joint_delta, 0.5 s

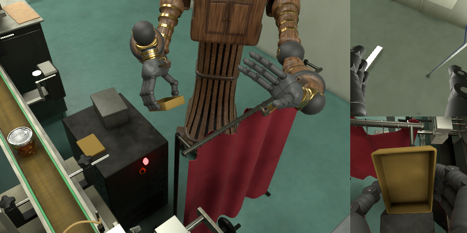R joints 49 8 97 31 -111 56, 695 -202 447, 51 36 -78, 72 -68 16, 76, tips 0 -50 145, 23 44 147, 0 44 147, -23 44 147. L joints 73 0 34 -61 57 5, 852 61 688, 40 -73 55, 90 43 -9, 126, tips 0 76 145, 23 -74 147, 0 -74 147, -23 -74 147. Torso joints 659. Camera 1470 -81 1171, -70 -7 -71, -12 99 2

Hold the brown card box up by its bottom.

R655423338513510661485t500510500i500495500m500494500r500495500 L512560445461734411500t500500500
